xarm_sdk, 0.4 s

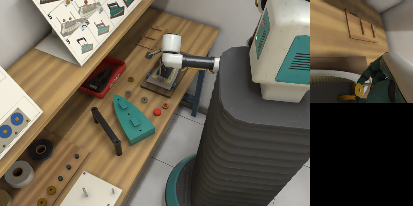R 315 -366 63, -29 -14 -95, 42 -91 0, 10, tips 13 29 124, 16 64 125, 7 43 65, -10 40 58, -22 41 53. Base. Camera 279 650 1035, 7 -61 -79, -99 -12 1
arm.set_servo_cartesian([314.7, -365.7, 63.3, 179.9, 18.9, 24.6])
arm.set_gripper_position(90)
arm.move_thumb(13.2, 28.7, 124.2)
arm.move_index(15.9, 64.4, 124.6)
arm.move_middle(6.8, 43.4, 65.2)
arm.move_ring(-10.0, 40.5, 58.4)
arm.move_little(-21.8, 40.8, 53.1)
base.move(0.0, 0.0, 0.0)

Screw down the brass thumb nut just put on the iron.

arm.set_servo_cartesian([315.4, -365.9, 63.5, 179.9, 19.0, 24.7])
arm.set_gripper_position(135)
arm.move_thumb(13.4, 24.5, 124.3)
arm.move_index(15.9, 68.7, 124.8)
arm.move_middle(6.8, 43.4, 65.4)
arm.move_ring(-9.9, 40.5, 58.5)
arm.move_little(-21.9, 41.0, 53.3)
base.move(0.0, 0.1, 0.0)
